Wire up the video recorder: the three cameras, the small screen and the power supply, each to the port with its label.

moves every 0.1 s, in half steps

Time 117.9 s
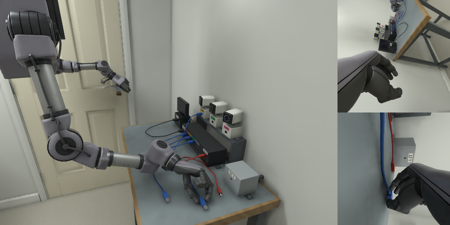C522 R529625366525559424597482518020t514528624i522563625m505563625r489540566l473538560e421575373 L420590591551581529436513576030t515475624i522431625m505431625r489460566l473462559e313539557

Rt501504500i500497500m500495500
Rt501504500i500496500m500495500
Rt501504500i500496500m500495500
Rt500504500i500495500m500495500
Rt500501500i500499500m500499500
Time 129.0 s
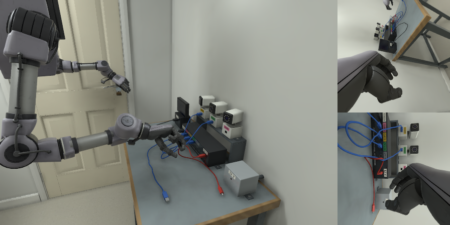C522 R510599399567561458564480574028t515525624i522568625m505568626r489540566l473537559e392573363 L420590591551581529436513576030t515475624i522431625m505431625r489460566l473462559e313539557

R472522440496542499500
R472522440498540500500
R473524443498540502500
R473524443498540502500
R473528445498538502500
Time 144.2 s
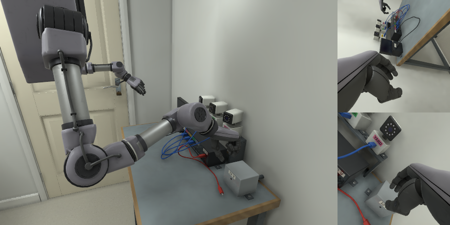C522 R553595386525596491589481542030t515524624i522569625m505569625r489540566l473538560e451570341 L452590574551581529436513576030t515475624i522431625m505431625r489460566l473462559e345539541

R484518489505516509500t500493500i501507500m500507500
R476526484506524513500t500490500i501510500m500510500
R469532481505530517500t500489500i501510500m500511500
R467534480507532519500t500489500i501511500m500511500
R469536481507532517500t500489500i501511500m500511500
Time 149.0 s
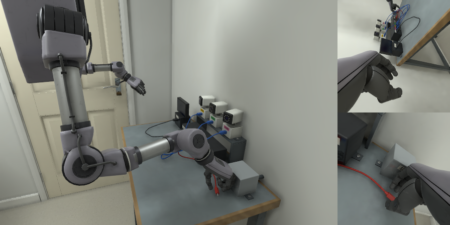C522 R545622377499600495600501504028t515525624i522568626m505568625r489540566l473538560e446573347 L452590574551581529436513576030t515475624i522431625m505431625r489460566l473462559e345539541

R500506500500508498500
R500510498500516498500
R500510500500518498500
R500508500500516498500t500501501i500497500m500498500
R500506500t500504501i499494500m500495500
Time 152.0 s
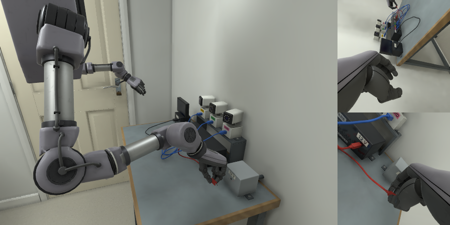C522 R539612375511598486591496542005t515538623i521558626m505558625r488543555l472540551e441565330 L452590574551581529436513576030t515475624i522431625m505431625r489460566l473462559e345539541

R484500497494462497500
R489498496494462497500m500481489
R491500494494462497500
R490500496496462499500
R492500497498460502500
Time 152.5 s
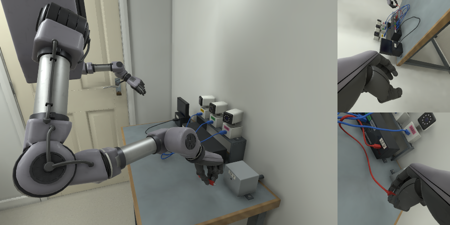C522 R536612374519597485571497570005t515538623i521558626m505558625r488543555l472540551e443556319 L452590574551581529436513576030t515475624i522431625m505431625r489460566l473462559e345539541

R494500497499460504500
R496500497499462504500
R498500498499462504500
R498500498501462504500
R502498498501462506500
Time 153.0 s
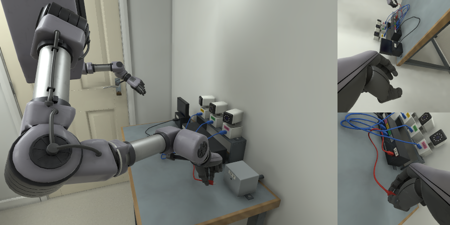C522 R535612374520597491545499589005t515538623i521558626m505558625r488543555l472540551e452544310 L452590574551581529436513576030t515475624i522431625m505431625r489460566l473462559e345539541

R504500499501462508500
R506500501503462509500
R506500501502464511500
R508500501502464511500t506529486i498477489
R510500502502462511500
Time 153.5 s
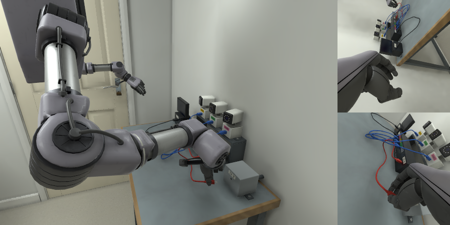C522 R536613374514599499510500600005t515538623i521558626m505557625r488543555l472540551e462541312 L452590574551581529436513576030t515475624i522431625m505431625r489460566l473462559e345539541

R510500502503462509500
R513500504503462509500
R517502505503462509500
R521504508503464509500
R529506509501472506500t503530486m500483490
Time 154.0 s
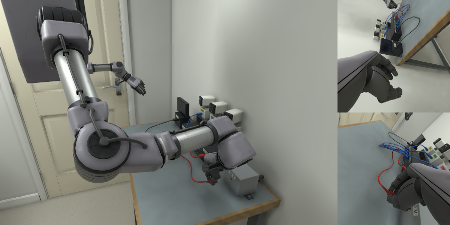C522 R539613375507600505480497598005t517537623i521558626m505556624r488543555l472540551e471550324 L452590574551581529436513576030t515475624i522431625m505431625r489460566l473462559e345539541

R536508512499482504500
R538508513
R534508512500496502500
R519506505
R508502503
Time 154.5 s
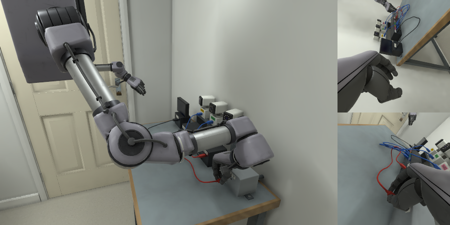C522 R548615378503600506468495595005t516537623i521558626m505556624r488543555l472540551e479555338 L452590574551581529436513576030t515475624i522431625m505431625r489460566l473462559e345539541

hold
hold
R504500501496496499500t502530486
R508502501494490501500
R511500504495486503500
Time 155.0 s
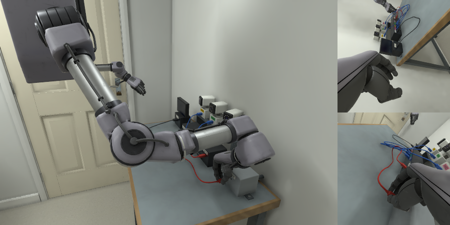C522 R549615378503600504465497594005t515537623i521558626m505556624r488543555l472540551e481556341 L452590574551581529436513576030t515475624i522431625m505431625r489460566l473462559e345539541

R511500504495486503500
R510500504
R510500504498496500500
R508500501
R510500504
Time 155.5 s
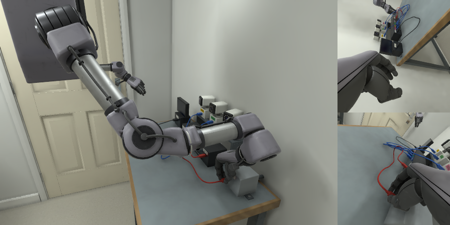C522 R551615379502600502459499591005t515537623i521557625m505556624r488543555l472540551e485556347 L452590574551581529436513576030t515475624i522431625m505431625r489460566l473462559e345539541

R506500501
R506498499
R507498497
R509498497
hold
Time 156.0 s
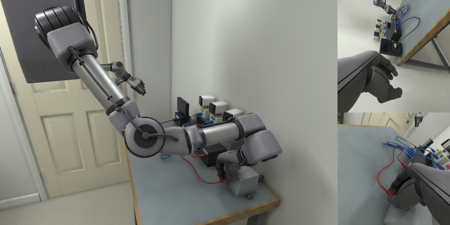C522 R552615379501600502459499591005t515537623i521557625m505556624r488543555l472540551e486556348 L452590574551581529436513576030t515475624i522431625m505431625r489460566l473462559e345539541

R506498503
hold
hold
hold
R508498503
R510496504500502500500
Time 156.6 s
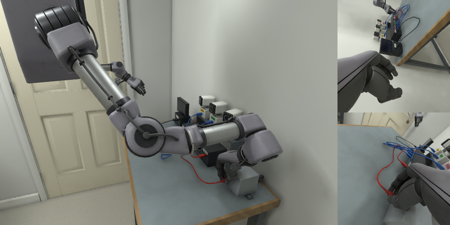C522 R552615379501600502459499591005t516537623i521557625m505556624r488543555l472540551e486556349 L452590574551581529436513576030t515475624i522431625m505431625r489460566l473462559e345539541

R509498506500504498500
R511498506500502498500
R511500504
R514500502
R514498500
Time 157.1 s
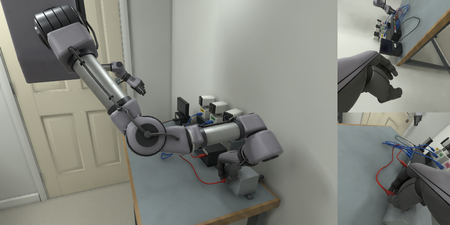C522 R553615379501600502460499591005t516537623i521558625m505556624r488543555l472540551e487555349 L451590574551581529436513576030t515475624i522431625m505431625r489460566l473462559e345539541

R516496501
R516494503
R517492505
R517494505
R519496505t501529486i498477489
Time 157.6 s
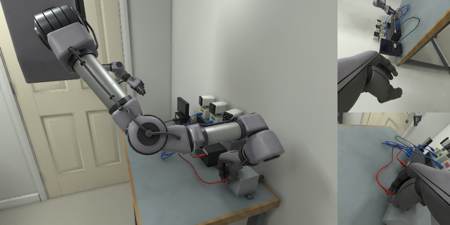C522 R553615379500600501459499591005t517537623i521558625m505556624r488543555l472540551e488555350 L451591574551581529436513576030t515475624i522431625m505431625r489460566l473462559e345539541

Rt503533482i498480491m500485491
hold
hold
hold
hold
